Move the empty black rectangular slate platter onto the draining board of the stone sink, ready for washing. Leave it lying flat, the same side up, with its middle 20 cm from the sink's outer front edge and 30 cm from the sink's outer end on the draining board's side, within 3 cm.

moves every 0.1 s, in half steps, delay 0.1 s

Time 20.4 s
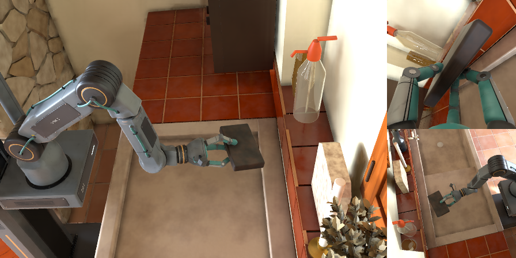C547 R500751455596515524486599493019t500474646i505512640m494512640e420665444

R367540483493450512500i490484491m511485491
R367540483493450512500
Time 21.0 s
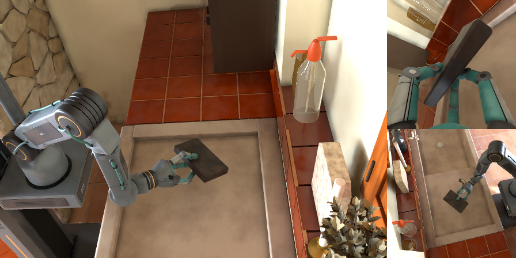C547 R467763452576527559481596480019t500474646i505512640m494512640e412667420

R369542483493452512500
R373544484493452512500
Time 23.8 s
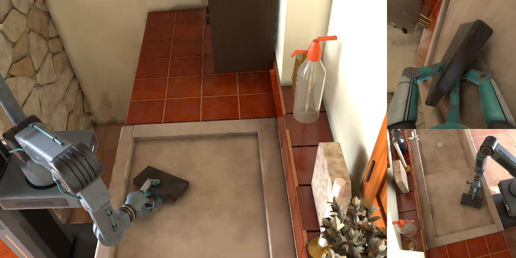C547 R437790449546537581481593468023t500473646i507514641m493514641e409688397

R498500498t500495500i504501500m496501500
Rt500493501i514504503m486504503
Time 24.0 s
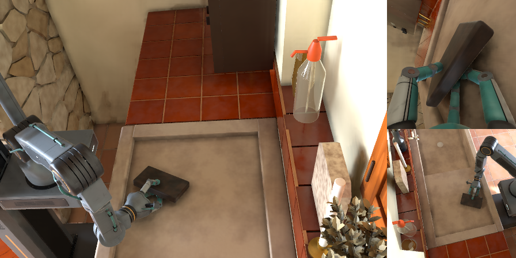C547 R437790448546537581481593468029t500470646i509516641m491516642e409688397

Rt500497500i518505504m482505504
Rt500500501i521505505m480505505
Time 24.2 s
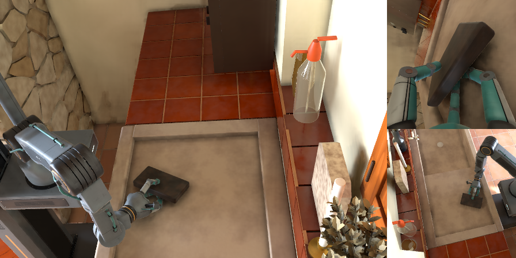C547 R437790448546537581481593468038t500467646i515518643m484518643e409688397

Ri520503504m482502504
Ri518501503m484500502
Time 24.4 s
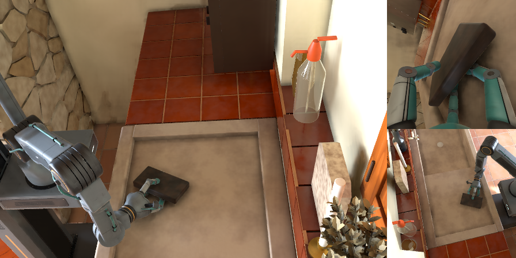C547 R437790448546538580481593467048t500468647i525519646m474520646e408688397

Ri515498502m487497501
Ri510497501m491496501
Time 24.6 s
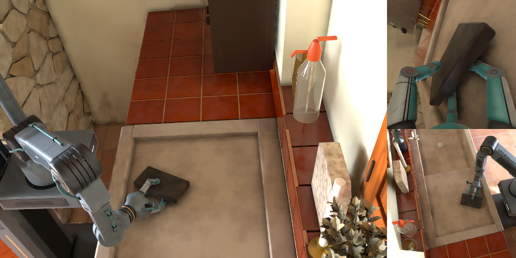C547 R437790448546538580481593467058t500469647i536519647m465519647e408688397

R496500496i505497501m495495501
R491498485i501497500m499495500
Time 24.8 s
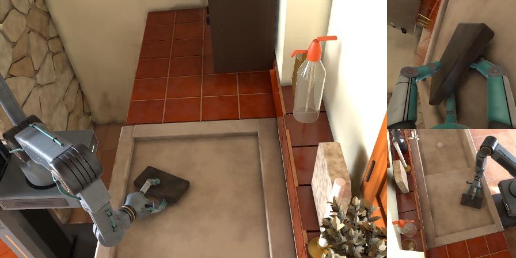C547 R437790448546538580481593467061t500469647i538518648m462518648e408688397

R485498477i498497500m502495500
R482496473i496496499m505495499
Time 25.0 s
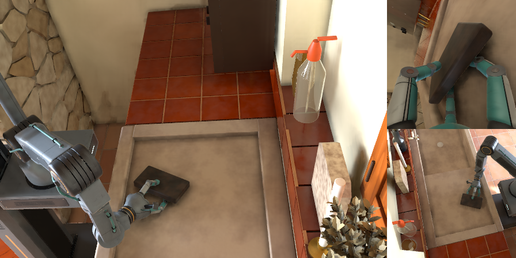C547 R436790446546538580481593468061t500469647i538517648m462518648e407688396

R484498473i494496499m507495499
R485496477i493496499m508495499
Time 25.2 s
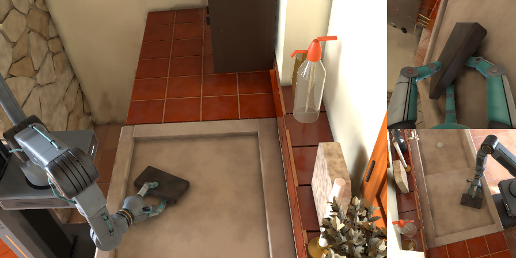C547 R434790443546537580481593468056t500469647i535516648m466516648e405688394

R487498479i492497499m508496498
R487498481i493497499m507496498
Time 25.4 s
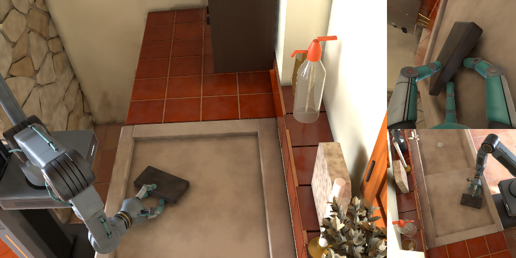C547 R433790442546537580481593468051t500469647i531515647m470516647e404688392

R487494481i494498499m506496498
R485484477i497501499m503500499
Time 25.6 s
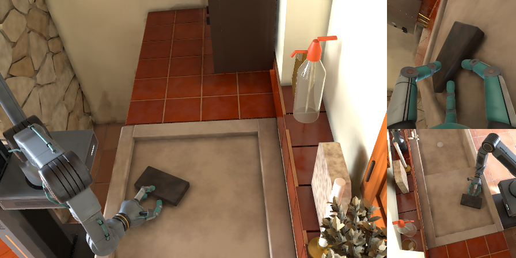C547 R432790441546537580481593468046t500469647i528513647m473513646e402688391

R484466473t500499500i500503500m499503501
R486440473m498503501
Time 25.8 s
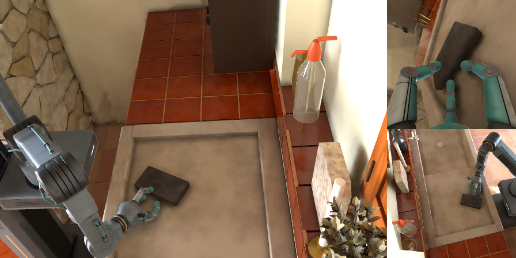C547 R431787438546537580481593468046t500468647i527515646m473514646e400686390

R487416479t500489500i510507501m489507501
R489396483t500482500i516509500m484510500
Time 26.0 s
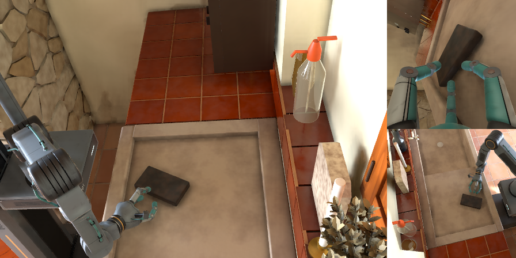C547 R430782436546538580481593468051t500466647i529517647m471516647e396680391

R491384489t500491500i509505500m491506500
R493376491t500486499i514508499m486508499
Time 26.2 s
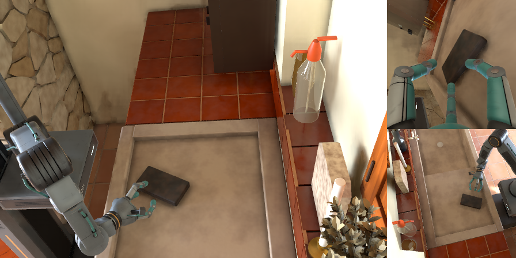C547 R429772435546538580481593467074t500454647i538522647m461522647e392671395

R494396496t500479500i519511500m481511500
R498434498t500467500i529516500m472516500
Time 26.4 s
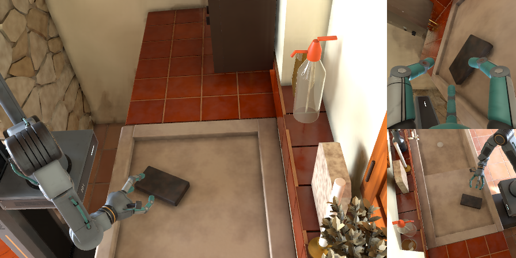C547 R428761434546538580481592467100t500441647i550529647m450529647e388662400

Rt500475500i522513500
Rt500488500i513508499m487508499
